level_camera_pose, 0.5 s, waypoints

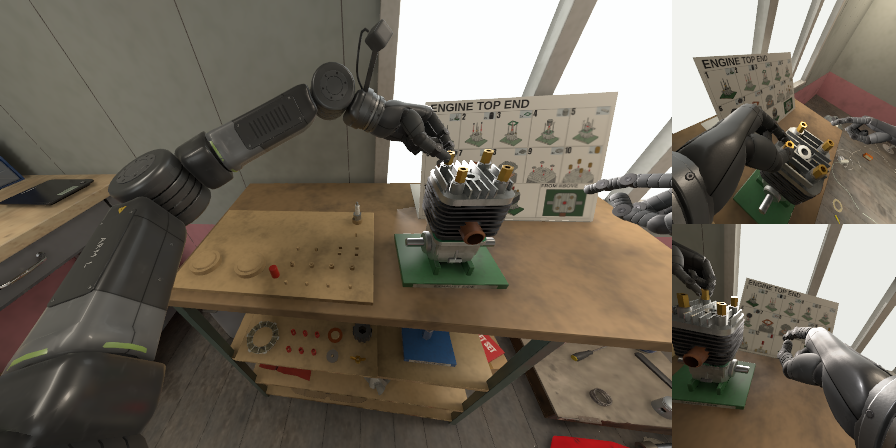R 359 231 231, -32 82 47, 30 -38 87, 0, tips 33 78 94, 29 110 121, 5 40 64, -10 38 59, -22 37 55. L 179 170 377, 58 57 -57, -70 0 -71, 0, tips 16 -38 123, 17 -54 124, 6 -46 63, -10 -42 56, -22 -42 50. Base. Head 25 30. Camera 409, -5 64 77, 100 8 0
R590558308468582547530462587000t500500500i500500500m500500500r500500500l500500500 L545542344558557443430500429000t500500500i500500500m500500500r500500500l500500500 B500500500 E500500

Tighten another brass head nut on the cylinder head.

R589558308468582547530462587000t500501500r500499500 L545543344557557442429500430000t503469485i505530484r500499500l501500500
